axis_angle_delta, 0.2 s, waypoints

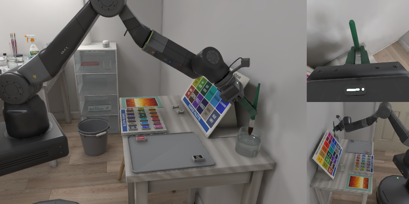R 680 -513 962, 47 -56 -68, -77 -63 -1, 13. Base. Camera 2 -936 1292, 51 77 -39, 83 -55 2

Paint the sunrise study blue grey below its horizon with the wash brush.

position: -1.3 1.7 3.8; rotation: 0.06 0.05 -1.00 1.0; gripper: 0.7
base: 0.0 0.0 0.0
